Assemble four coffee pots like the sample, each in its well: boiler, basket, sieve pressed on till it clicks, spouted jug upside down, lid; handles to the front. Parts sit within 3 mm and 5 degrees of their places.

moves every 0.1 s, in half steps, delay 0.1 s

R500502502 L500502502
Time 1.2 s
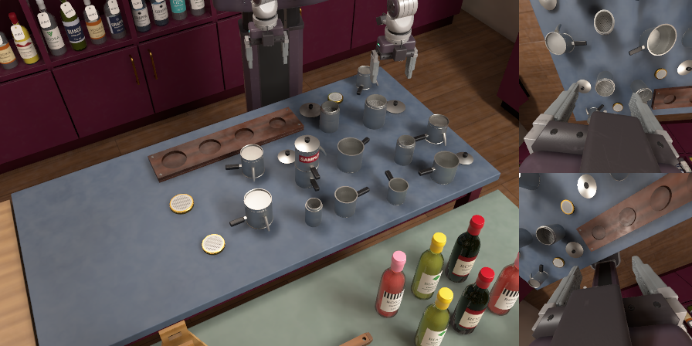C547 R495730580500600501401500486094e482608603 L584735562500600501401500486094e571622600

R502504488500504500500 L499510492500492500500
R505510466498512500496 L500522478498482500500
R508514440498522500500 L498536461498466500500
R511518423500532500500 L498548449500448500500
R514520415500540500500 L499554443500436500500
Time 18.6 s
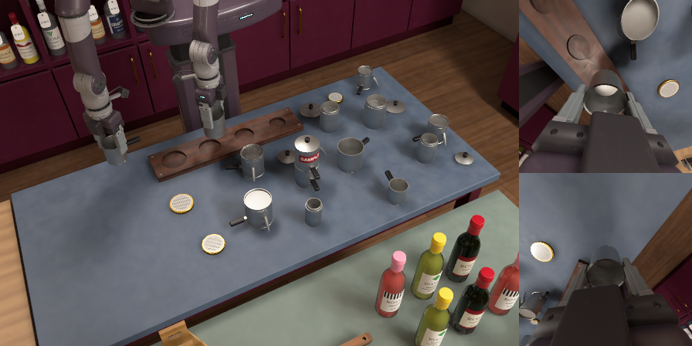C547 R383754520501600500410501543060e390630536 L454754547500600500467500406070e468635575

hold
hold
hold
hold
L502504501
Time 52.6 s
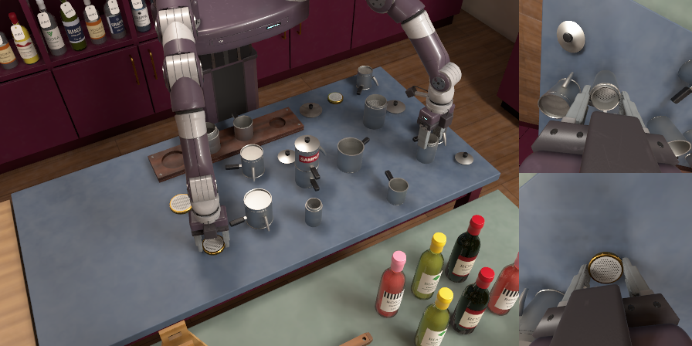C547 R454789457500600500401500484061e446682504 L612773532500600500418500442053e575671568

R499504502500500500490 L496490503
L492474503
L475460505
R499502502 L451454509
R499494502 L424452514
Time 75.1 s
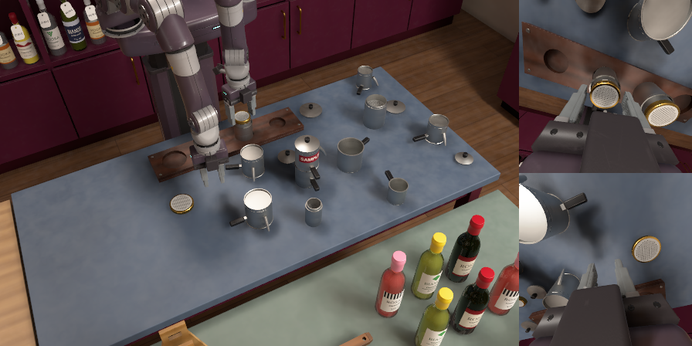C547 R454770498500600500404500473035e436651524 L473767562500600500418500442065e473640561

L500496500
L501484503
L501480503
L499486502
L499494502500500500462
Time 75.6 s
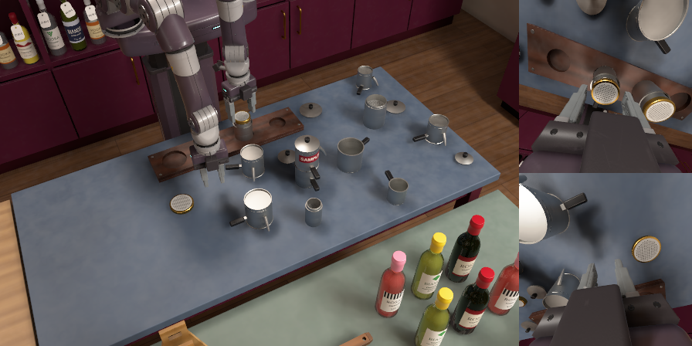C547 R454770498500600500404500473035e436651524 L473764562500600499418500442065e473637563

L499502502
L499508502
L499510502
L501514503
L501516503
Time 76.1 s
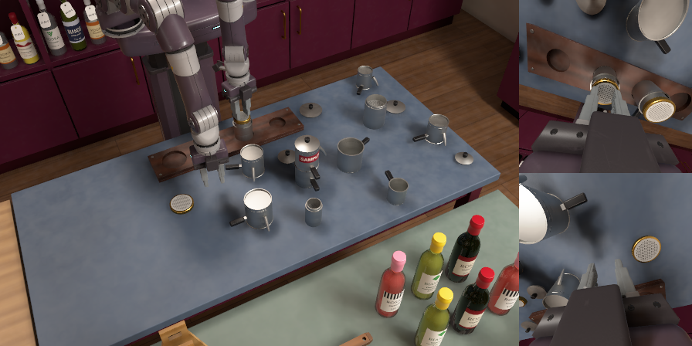C547 R454770498500600500404500473035e436651524 L473765562500600500418500442027e473638562

L500518500
L500522500
L500526500
L500530500
hold
L500532500
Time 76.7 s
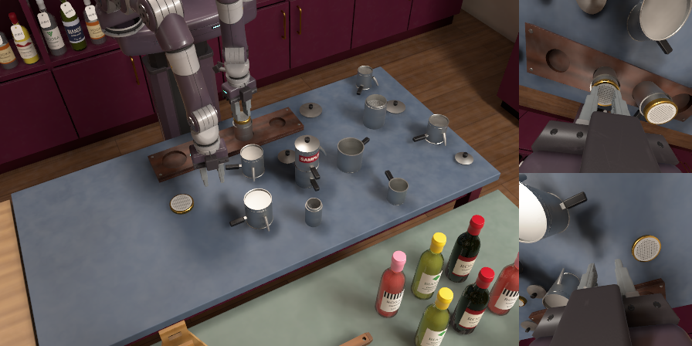C547 R454770498500600500404500473035e436651524 L473765562500600500418500442027e473639562

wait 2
R522496500500500500506 L500522500
R546490503500500500535 L500512500
R567482504 L500502500
R576480509 L500492500
R570482508 L502478501
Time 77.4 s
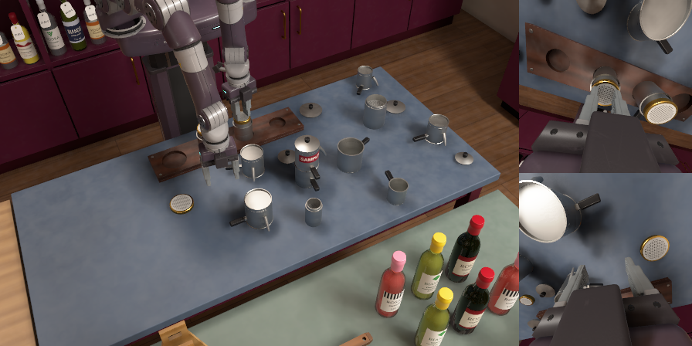C547 R462768498500600500404500473070e440651526 L473765562500600500418500442027e473639562

R550488507 L504468500500500500504
R527494504 L520464487
L538466472500500500524
L561468454
Re500498500 L578470443500498500540e561482517
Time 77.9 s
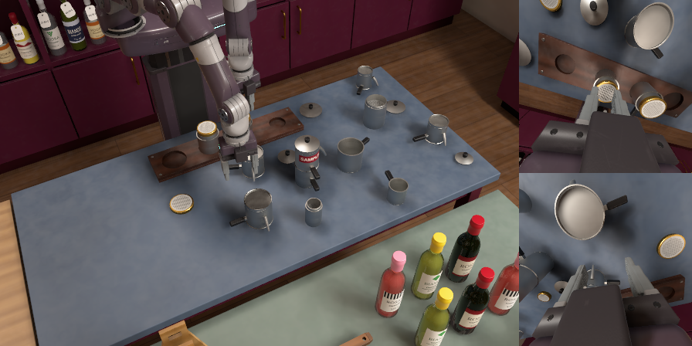C547 R474765499500600500404500473070e445652530 L477757559500600500418500442027e478631565

L589470435500498500521
L594468433500498500512
L596468434499498497500
L594470433499496497500
L594470433
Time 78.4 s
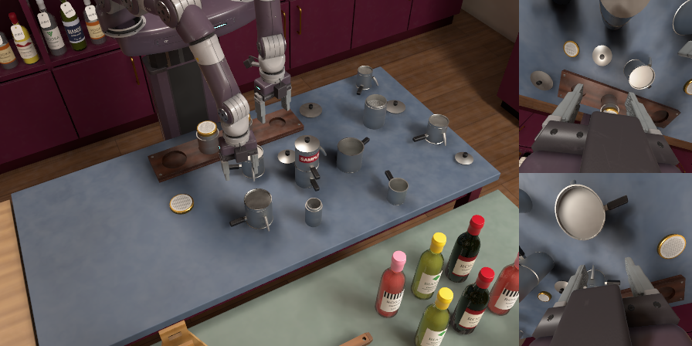C547 R474765499500600500404500473070e445652530 L500749542499600500419499441079e494627568

L593472435
L583476441500498500500
L571484448
L551490461499498497500
L536496473
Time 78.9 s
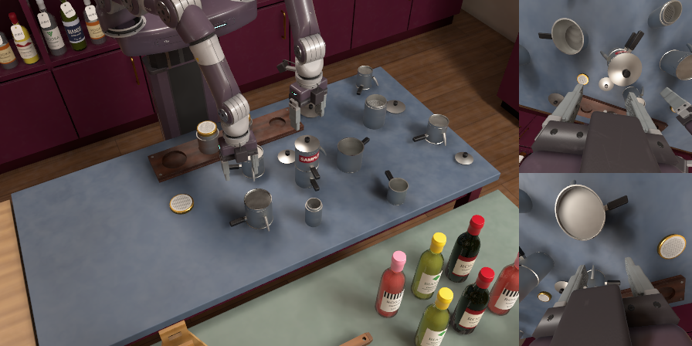C547 R474765499500600500404500473070e445652530 L523742525499600500421499439079e505632566

L528500480
L529504479
L528508480
L527510482
L516508490
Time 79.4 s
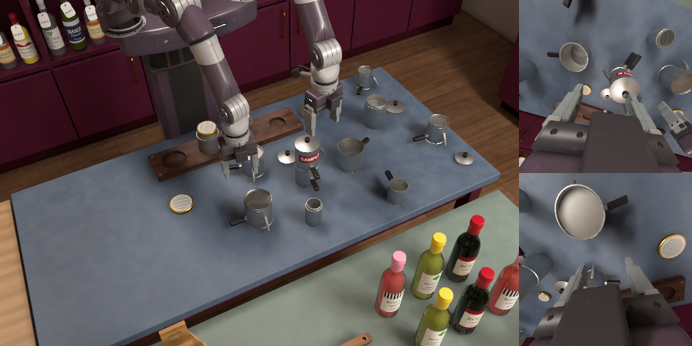C547 R474765499500600500404500473070e445652530 L531742519500600500421500439079e509637564

hold
hold
hold
hold
hold
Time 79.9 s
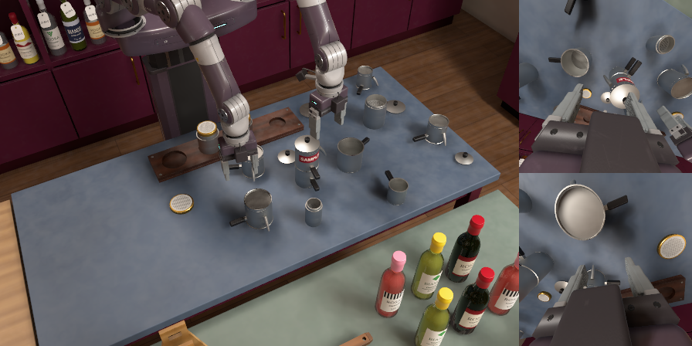C547 R474765499500600500404500473070e445652530 L534743517500600500421500439079e510639564

L497500501
hold
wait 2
B503502500
B510508500
L500502500 B521517500
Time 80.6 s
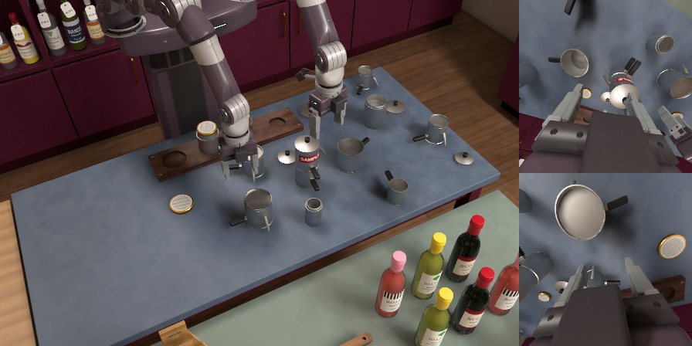C547 R474765499500600500404500473070e446652530 L534742517500600500421500439079e511639563

B531526500
B539533500
B545537500
B548539500
B548539500
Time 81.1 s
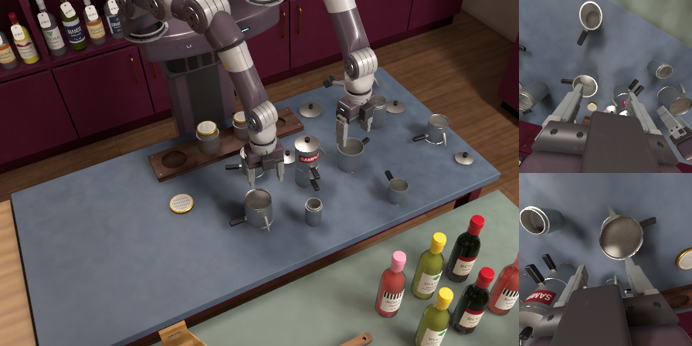C547 R494765490500600500404500473070e466652521 L554743508500600500421500439079e530639554

B545536499
B539532499
B531525500
L494498504 B521517500
B510508500
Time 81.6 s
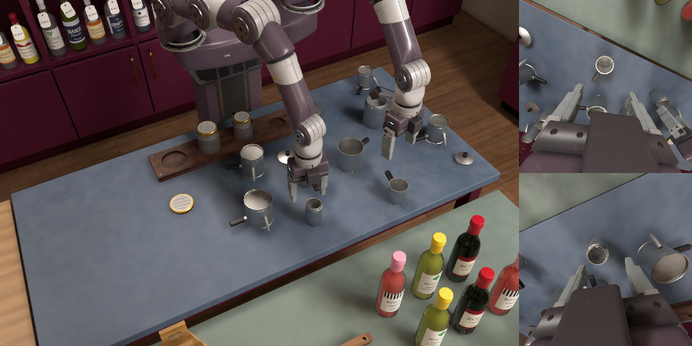C547 R520765477500600500404500473070e491652508 L580743495500600500421500439079e556639542

hold
hold
hold
hold
hold
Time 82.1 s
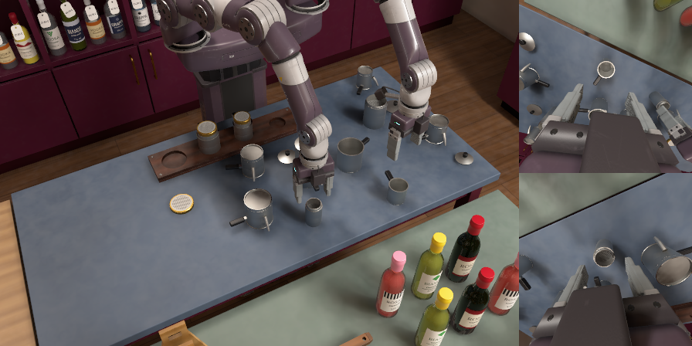C547 R522765477500600500404500473070e494652507 L581742494500600500421500439079e559639540

hold
hold
hold
hold
R502524496 L500520500
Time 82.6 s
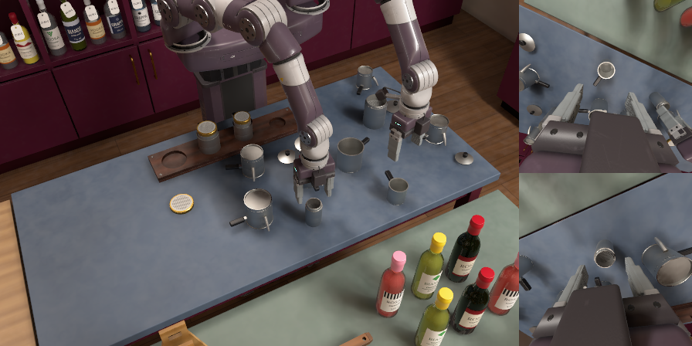C547 R522765476500600500404500473070e494652507 L582743494500600500421500439079e559639540

R501544494 L500542500
R500552496 L499566497
R501544498500500500460 L500578496
R499526502500500500460 L501584498
R498508504500500500460 L501582498
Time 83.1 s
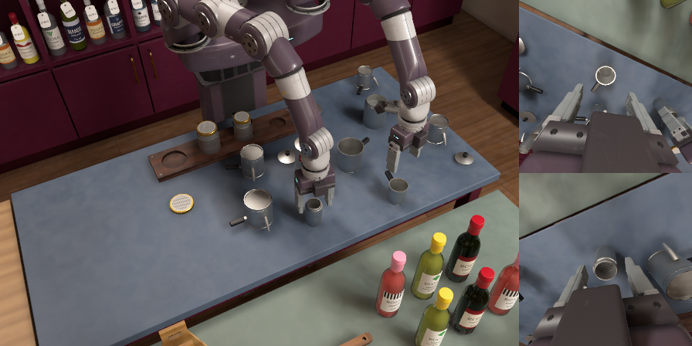C547 R523774475500600500404500473068e495661506 L582755493500600500421500439079e560649537

R499500502498500499460 L501566498
R499500502498500499490 L498548499
R497500501500500500490 L498524499
R497498501500500500490
R500486500 L500500500
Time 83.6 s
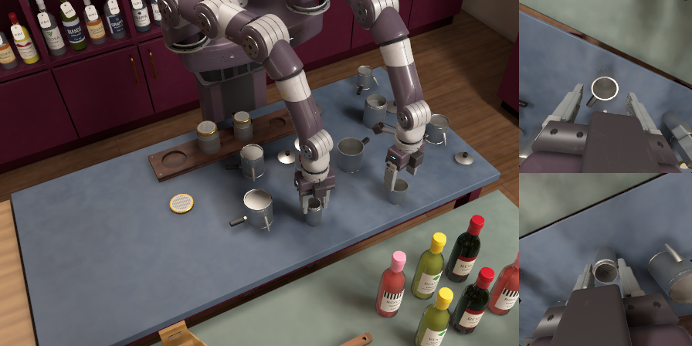C547 R523775475500600500404500473045e495662506 L582770492500600500421500439079e561662535

R499472502
R499466502
R499468502
R499480502
hold
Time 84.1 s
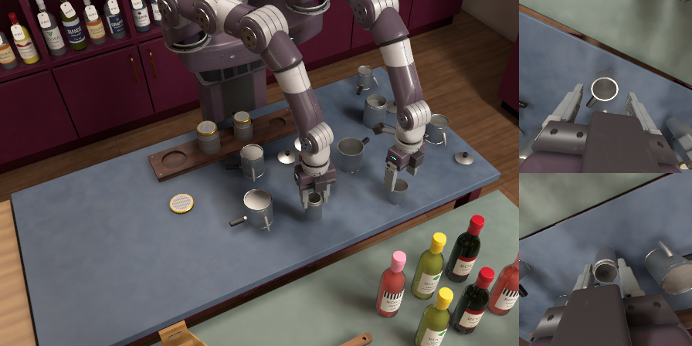C547 R523768475500600500404500473045e494656506 L583770492500600500421500439079e561662535

hold
hold
R483486498 L498524504500498500500
R466470496 L500548504
R447452494 L498556504
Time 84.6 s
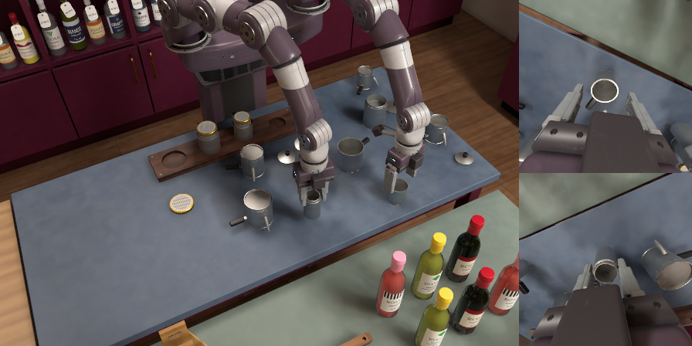C547 R521765475500600500404500473045e494654506 L583773492500600500421500438079e561664535

R430442492 L499546502500500500460
R414438489 L499526502500500500460
R402444487 L499510502498500499460
R391458486 L497502501498500499490
R385474485 L497502501500500500490
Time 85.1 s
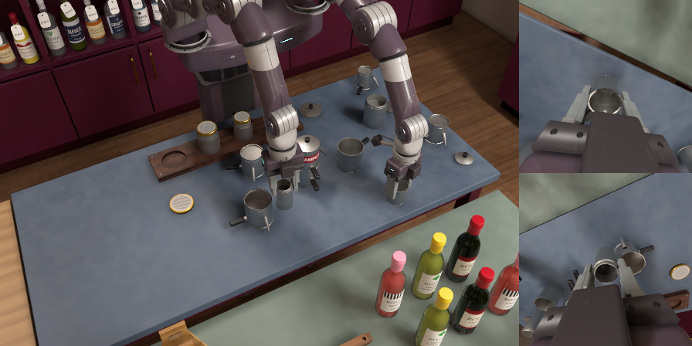C547 R500751472501600499404501473045e481636504 L583781492500600500421500438053e562673535

R383492484 L497502501500500500490
R380504485 L499500502
R381516483 L499486502
R383524484 L493470501
R385532485 L473452496500498500500
